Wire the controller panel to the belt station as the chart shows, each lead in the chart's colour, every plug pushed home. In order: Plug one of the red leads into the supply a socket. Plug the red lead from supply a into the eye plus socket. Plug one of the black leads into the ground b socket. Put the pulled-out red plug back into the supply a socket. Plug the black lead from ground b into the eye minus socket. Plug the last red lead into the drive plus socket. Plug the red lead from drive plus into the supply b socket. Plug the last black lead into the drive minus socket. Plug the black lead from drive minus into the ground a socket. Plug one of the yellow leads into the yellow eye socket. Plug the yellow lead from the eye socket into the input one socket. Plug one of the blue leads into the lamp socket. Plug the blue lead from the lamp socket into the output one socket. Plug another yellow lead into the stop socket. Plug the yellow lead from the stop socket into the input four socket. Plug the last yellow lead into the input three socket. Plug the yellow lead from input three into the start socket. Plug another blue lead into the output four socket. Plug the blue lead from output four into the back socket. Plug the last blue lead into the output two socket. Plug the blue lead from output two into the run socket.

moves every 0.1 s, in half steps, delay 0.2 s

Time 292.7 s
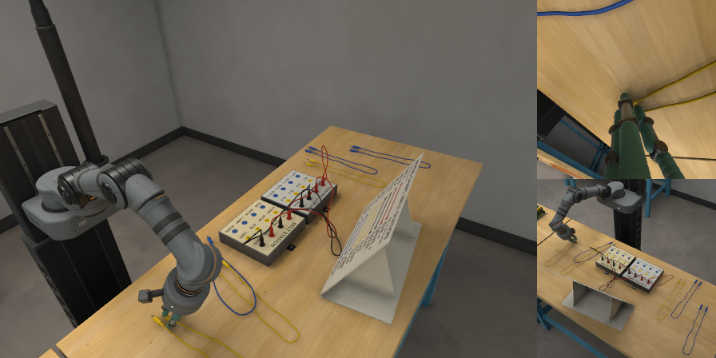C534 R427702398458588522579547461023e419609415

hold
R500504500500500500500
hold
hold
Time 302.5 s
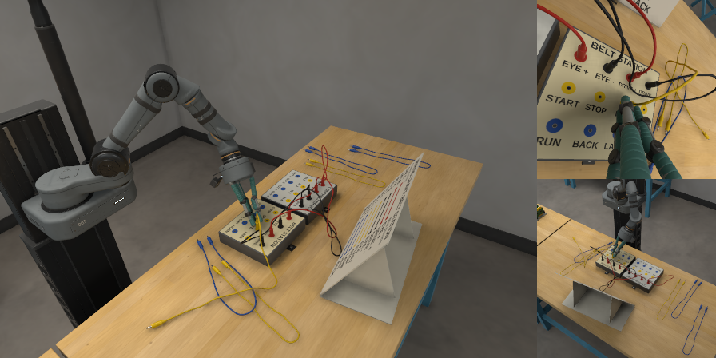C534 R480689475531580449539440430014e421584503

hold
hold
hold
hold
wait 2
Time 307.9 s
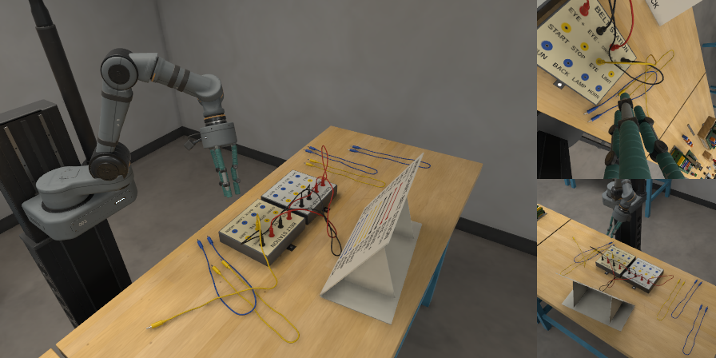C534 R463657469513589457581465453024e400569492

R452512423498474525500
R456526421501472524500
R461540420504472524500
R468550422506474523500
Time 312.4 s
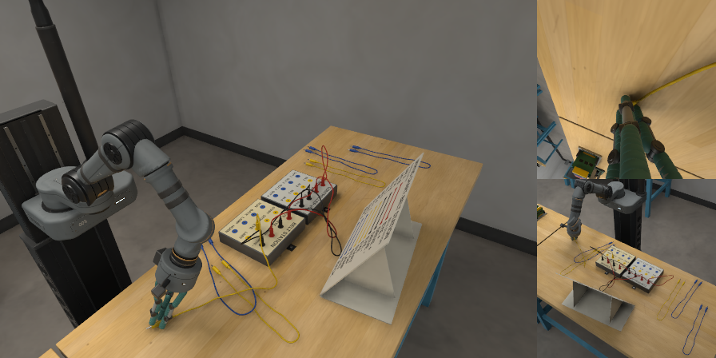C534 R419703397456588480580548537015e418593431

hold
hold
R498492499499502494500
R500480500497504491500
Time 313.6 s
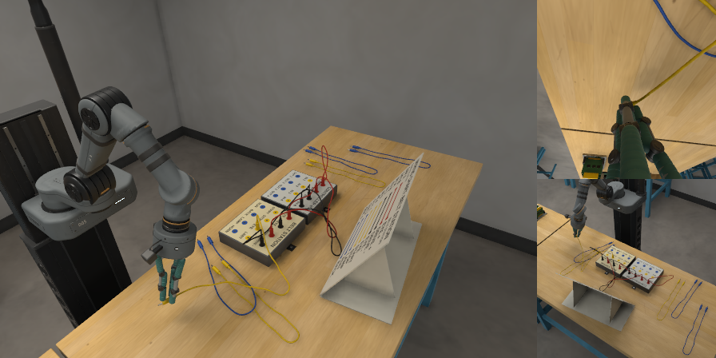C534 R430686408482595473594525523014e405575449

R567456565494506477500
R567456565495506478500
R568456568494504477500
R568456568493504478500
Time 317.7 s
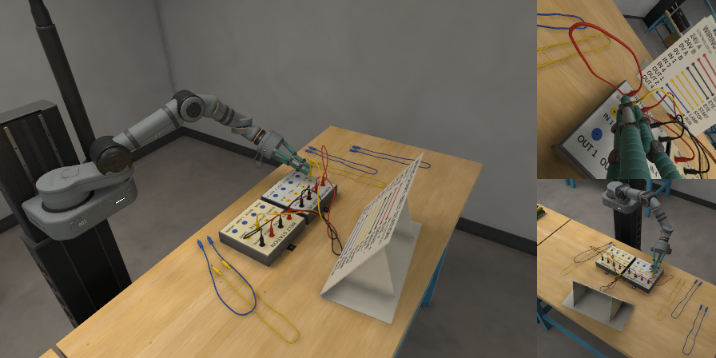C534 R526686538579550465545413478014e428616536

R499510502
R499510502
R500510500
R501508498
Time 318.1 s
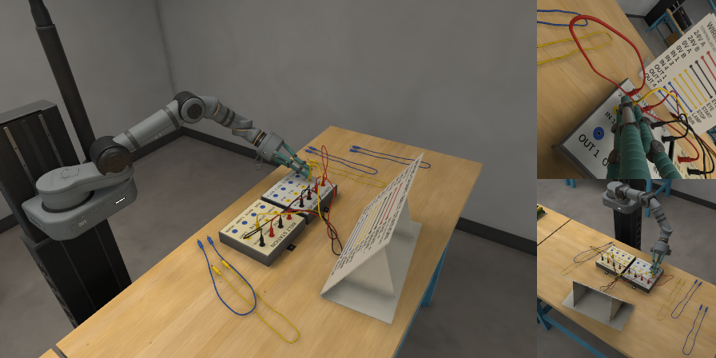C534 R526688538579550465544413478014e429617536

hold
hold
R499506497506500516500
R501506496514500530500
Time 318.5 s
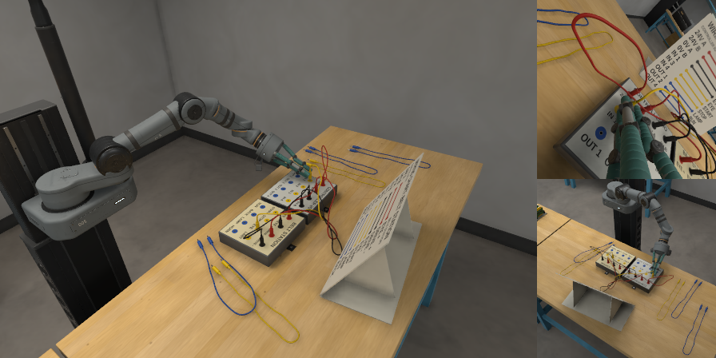C534 R526688538580549465544413478014e429618536

R499504497516500537500
R499502497515500536500
R499502497514500530500
R501504498513498528500
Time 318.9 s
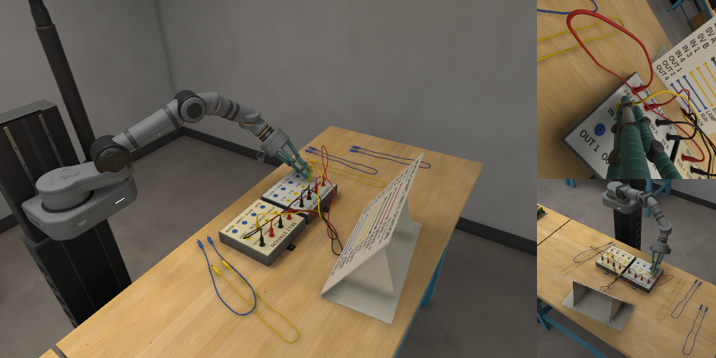C534 R526688538564571472564430469014e431615531

R501512498
R500520500500500500500
R496524502
R496526502
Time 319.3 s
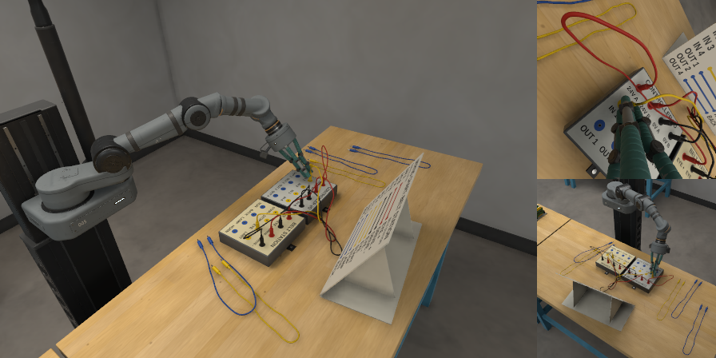C534 R527688538557579477571438466014e434619529

R497526501
R500524500503500507500
R500510500
R498502499
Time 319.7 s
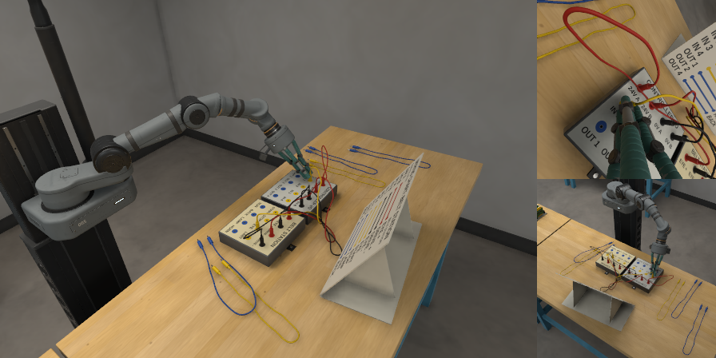C534 R527690538558578476570438466014e433618529

R498498499
hold
hold
hold
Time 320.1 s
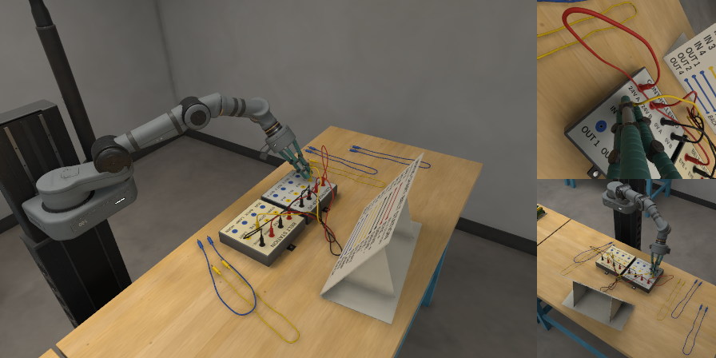C534 R527690538556580477572439466014e434619529

R498496499
hold
hold
hold
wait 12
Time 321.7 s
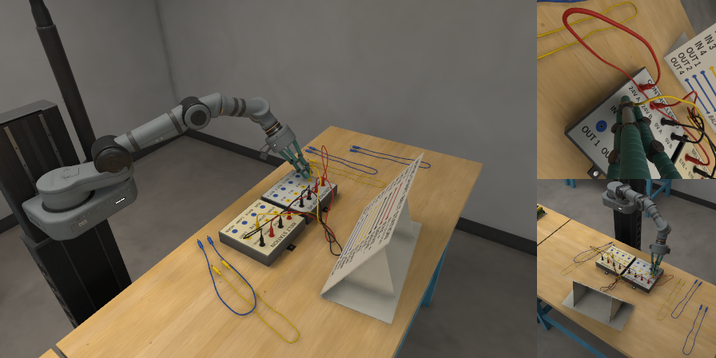C534 R527689538556580477572440465014e434619528

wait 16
R498496499498500499510
hold
hold
hold
hold
R496498502
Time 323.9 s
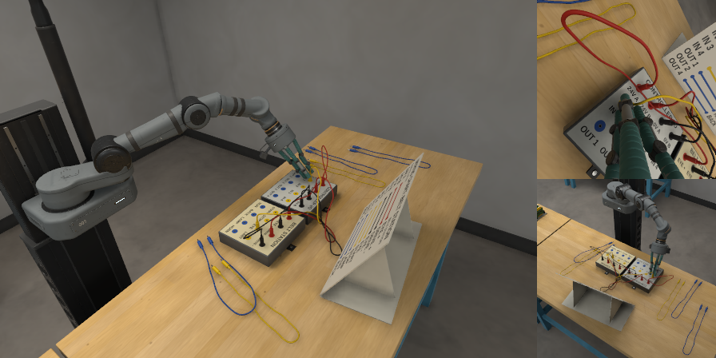C534 R526689538556579477572439466024e434618528

R493486503
R490472505
R484460506
R478446507501502503500
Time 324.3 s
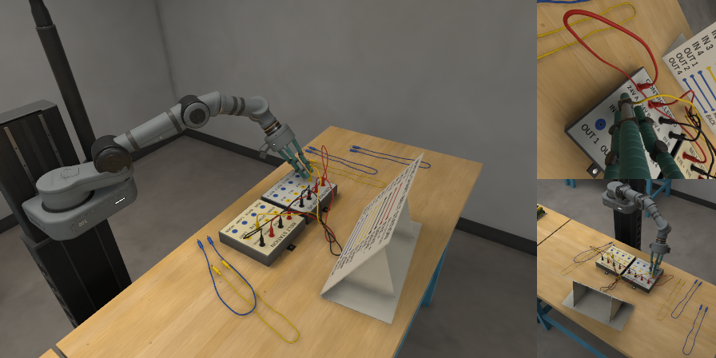C534 R526687538556579476572439466024e433615529

R473434504503504507500
R468424498505506510500
R462416492505510515500
R455420481508512517500
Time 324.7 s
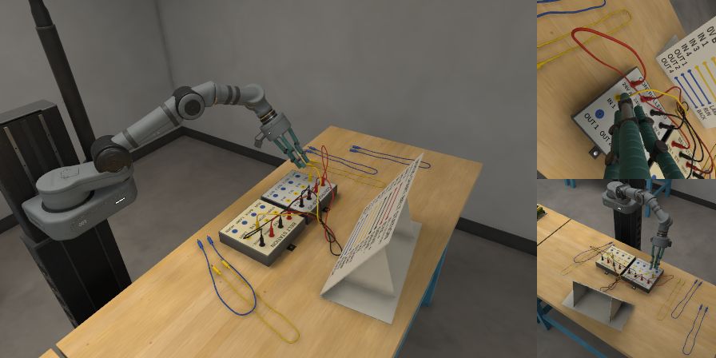C534 R521674540554581477573442464024e429607528

R449440469510514518500
R443462444510514518500
R438484426510514518500
R435496417510514518500
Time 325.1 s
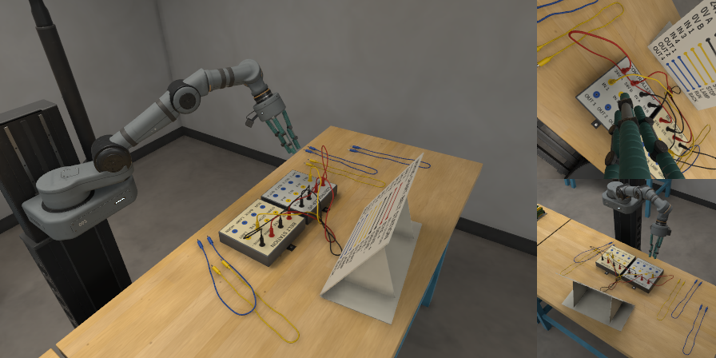C534 R512660536543587478575451455024e428603526

R433498416510514518500
R433500416510512518500
R434500414511514519500e472458441
R434500414511514519500
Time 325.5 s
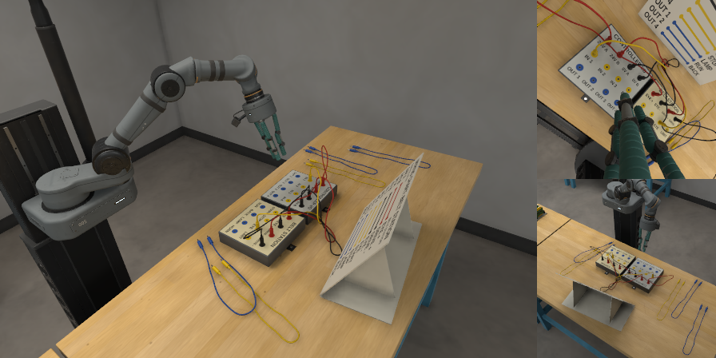C534 R497657518529594482575466444024e419584509

R433500416511514519500
R434500414512514518500
R434500414512514518500
R436500415512512518500
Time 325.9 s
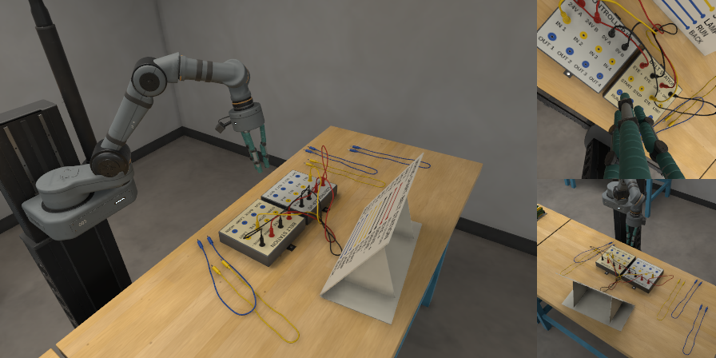C534 R482657499516598488573481434024e412576496

R436500415513512516500
R434500414513514516500
R434498414513514516500
R440504420515512514500
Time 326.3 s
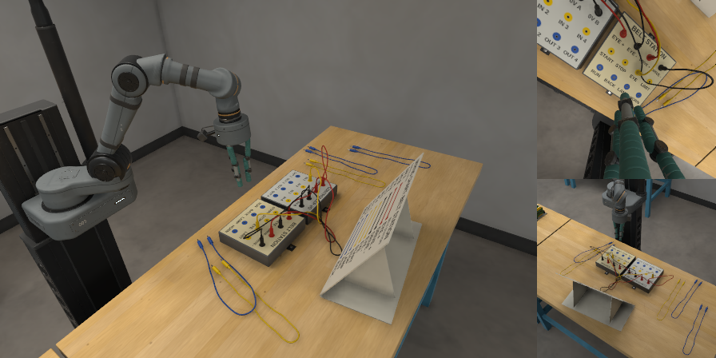C534 R468657481504600497568495427024e406572482

R444516425516512515500
R456540440516514515500
R470566459515514514500
R480586475514512512500
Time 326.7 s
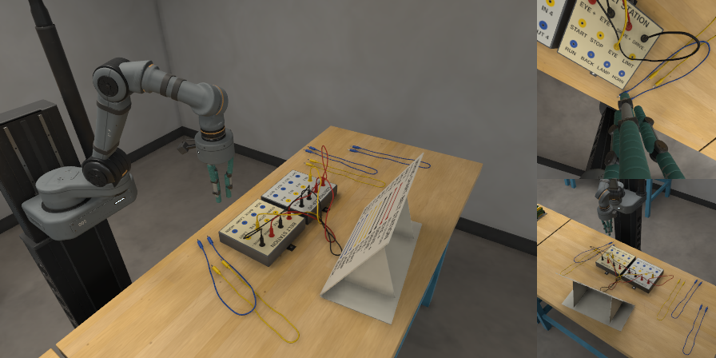C534 R456658466495600508561509421024e404571472

R488596482515512510500
R491598485515512510500
R491596485515512510500
R493578488510510507500
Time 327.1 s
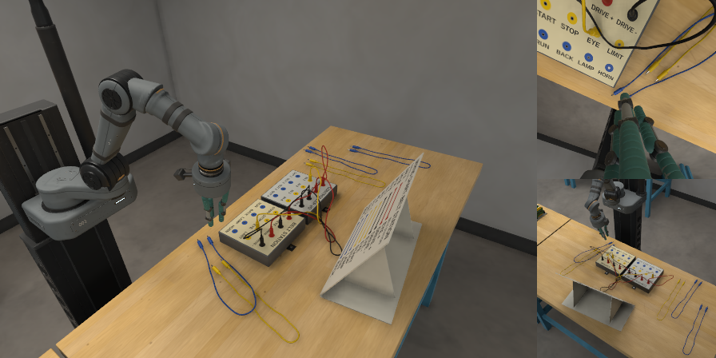C534 R451678459486597522550526418024e415579459

R495552492508508503500
R497526498
R499508497
hold
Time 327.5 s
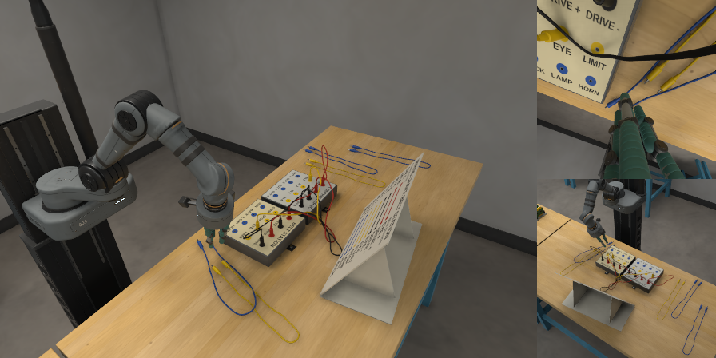C534 R449692457483594531544535417024e420585453

hold
R495506511503500502500
R487512523507500504500
R481516533508500505500
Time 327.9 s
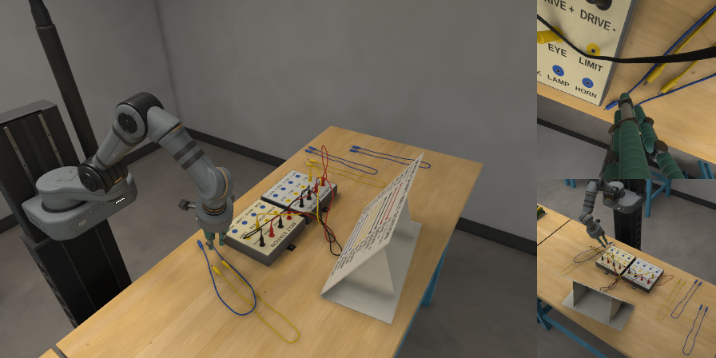C534 R449693457484594531543535417024e421585452

R477518540511500505500e511512509
R477520540513500506500
R479522536510500507500
R486522525507500504500
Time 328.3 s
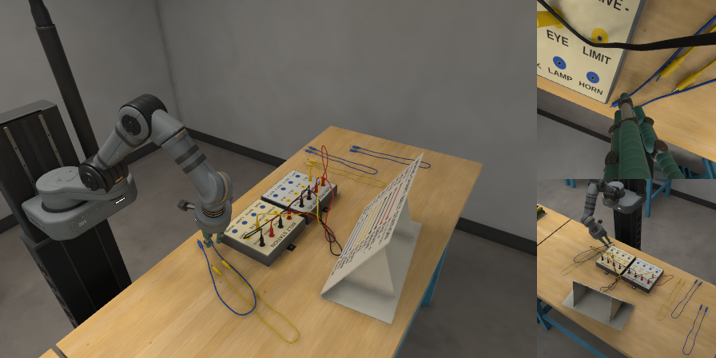C534 R446697464481591537542542419024e423587453

R493522514
R496518507
R499512502
hold
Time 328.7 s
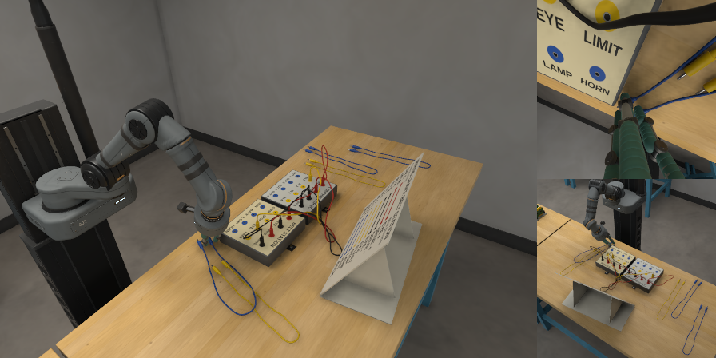C534 R442702469478588542540548422024e425591453

hold
R500506500500500500476
hold
hold
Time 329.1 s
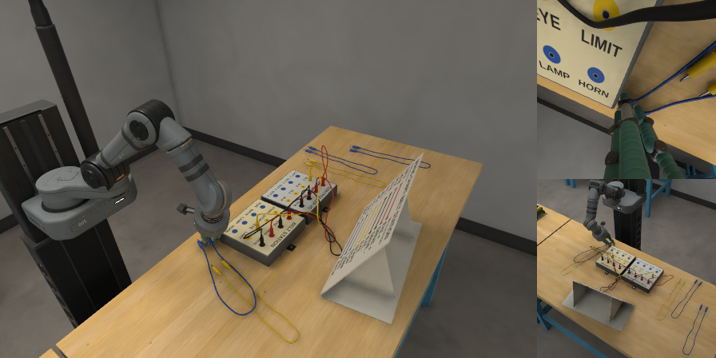C534 R442702470478588542541548422024e426591453

hold
hold
hold
hold
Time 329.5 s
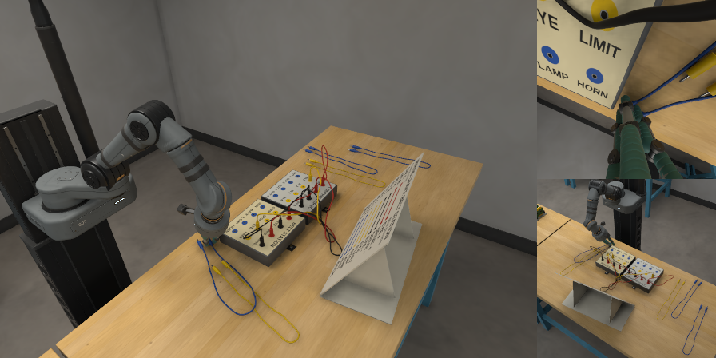C534 R442703470478588542541548422015e426591453

hold
hold
hold
R499492502
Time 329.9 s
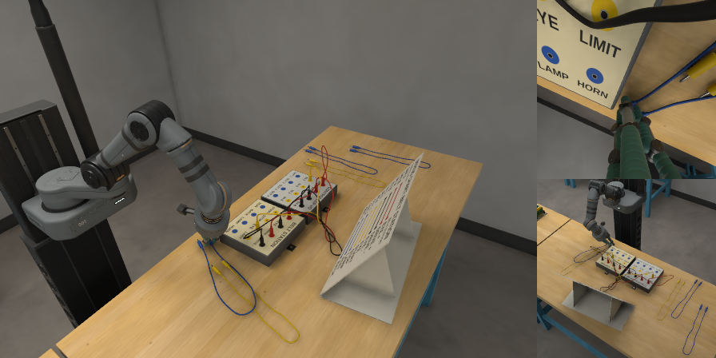C534 R442703470478588542541548422014e426591453

R498480503
R496462507
R496448509
R498442511494500498500
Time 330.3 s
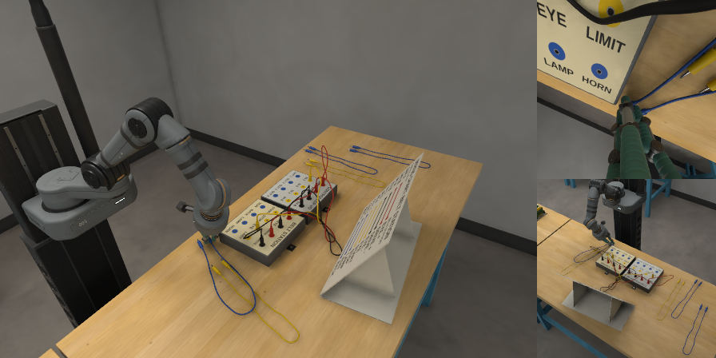C534 R442698471478588542541547422014e423588455

R501444510486500493500
R505446510477498487500
R508448510471498486500
R509450508469500485500
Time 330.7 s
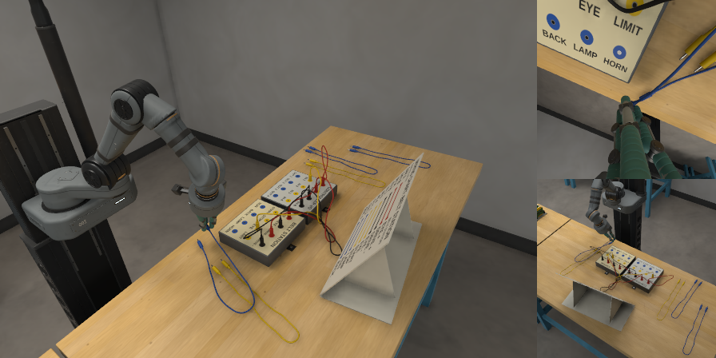C534 R442686473484593532543536417014e413577464

R509450508468500484500
R509450508468498484500
R509450508468498484500
R511452509468500484500
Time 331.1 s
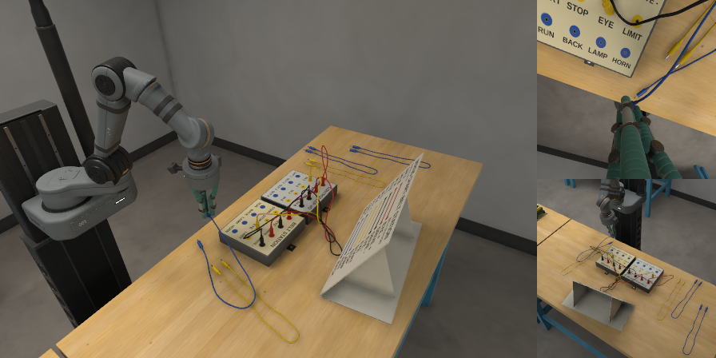C534 R444676474495599512546513412014e402570475

R513456509466500483500
R522468514465500484500
R531482518465500484500
R541494522466498483500
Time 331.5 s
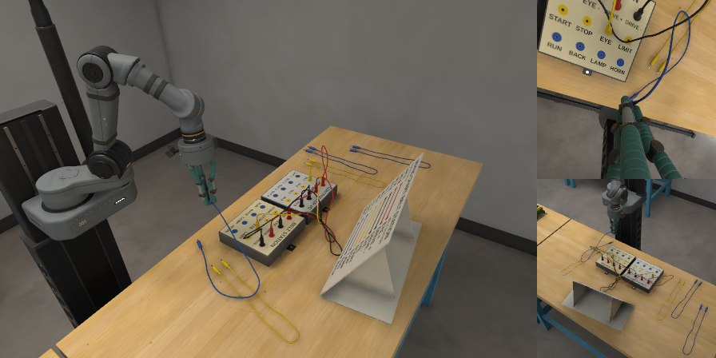C534 R447665477509598484546481413014e388566491

R546500525467498481500
R547506526467500481500
R549510524467500481500
R545518522467498481500
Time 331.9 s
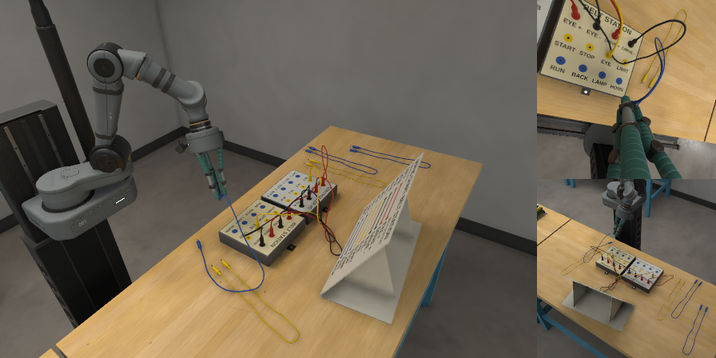C534 R456665481521589460542455422014e391568503

R537524520467498481500
R525534514467498481500
R514542507467498481500
R508546503467498481500
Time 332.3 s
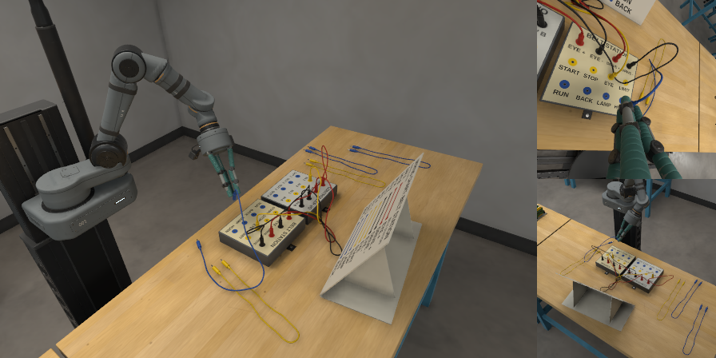C534 R464669485532575442536434434014e398572513

R506548499469498482500
R509548494474498485500
R511544490479500489500
R512532489
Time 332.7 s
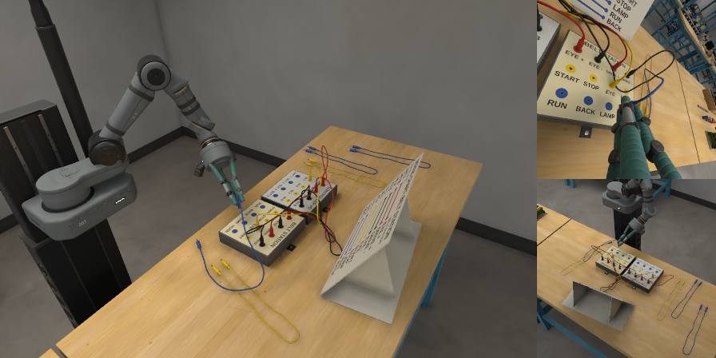C534 R466678486542555427526416452014e409584527

R510518488496500499500
R504508491
hold
hold
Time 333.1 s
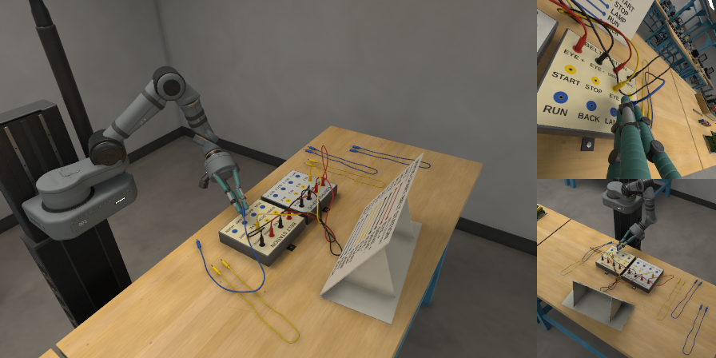C534 R469684483543547423523412459014e418594531

hold
R498506499504500501500
R498512499508500503500
R499512497
R499510497
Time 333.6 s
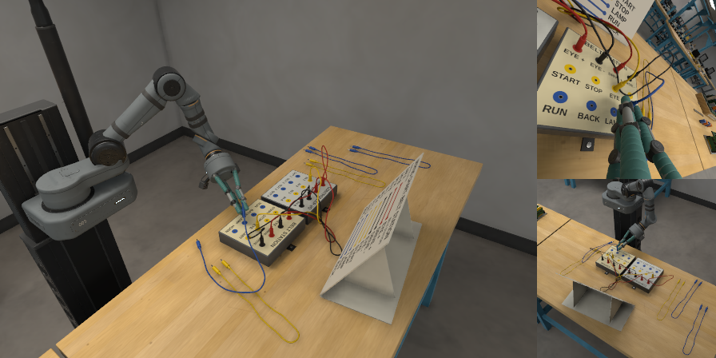C534 R469685483543548424523412458014e418594531

R500508500
R499508502
R499510502
R500510500
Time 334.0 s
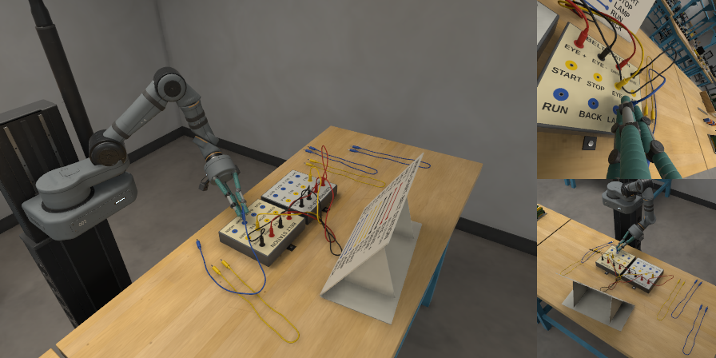C534 R469687483543550425524414456014e419595530

R500508500502500501500
hold
R500504500
hold
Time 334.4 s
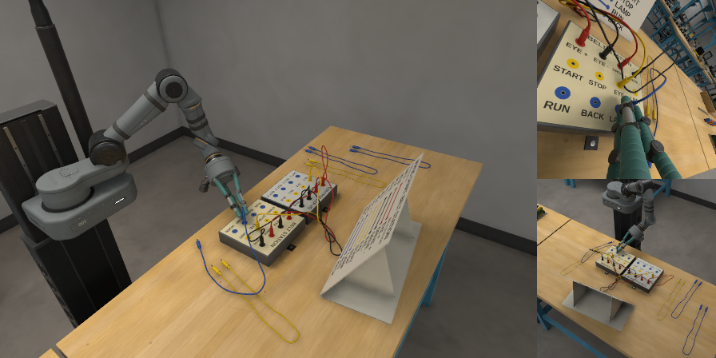C534 R469688483543550425524414456014e420596531

R500502500502500501500
R500502500512500508500
R500502500522500514500
R498500499528500516500
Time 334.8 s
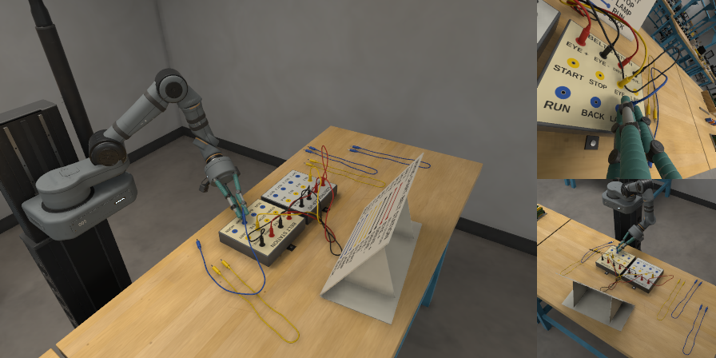C534 R469689483542554427526416453014e419594529

R497500501528498516500
R499502502528498516500
R500502500528500516500
R501502498525500516500
